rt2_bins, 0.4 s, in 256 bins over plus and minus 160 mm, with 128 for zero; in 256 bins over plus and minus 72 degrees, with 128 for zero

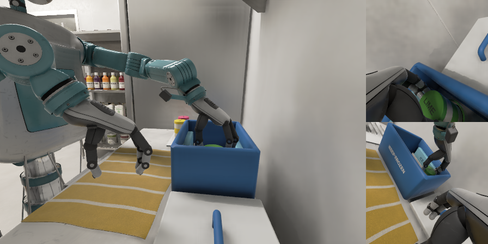R 493 -191 124, 0 0 -100, 86 50 0, 61, tips 15 9 124, 21 85 126, 4 86 125. L 662 -15 110, 0 1 -100, -98 19 0, 52, tips 14 -13 124, 21 -80 125, 4 -79 125. Base. Camera 687 -451 292, -24 94 -24, 97 24 0

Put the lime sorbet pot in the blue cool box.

0 128 128 128 128 128 128 91 128 128 128 128 128 128 128 128 128 128 128 121 128 128 128 157 128 128 128 128 128 128 128 128 128 128 128 128
